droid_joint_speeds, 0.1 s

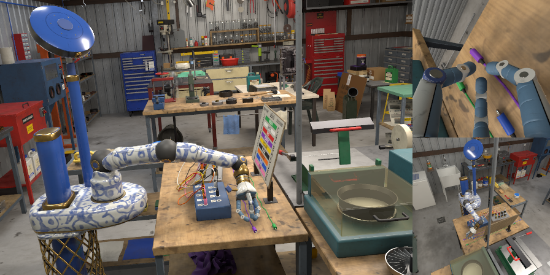R joints -150 -75 -128 59 -102 84 -66, 680 -264 937, 7 -74 -67, -6 66 -75, 17, tips 0 -17 146, 14 8 146, -14 8 147. Torso joints 578. Base. Camera 471 -1662 1685, 3 96 -27, 100 -6 -7

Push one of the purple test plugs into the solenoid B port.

[0.04, -0.05, -0.03, -0.08, -0.03, -0.08, -0.06, 0.87, 0.000, 0.000, 0.000, 0.000, 0.000, 0.000, 0.000, 0.000, 0.000, 0.000, 0.000, 0.000, 0.00]
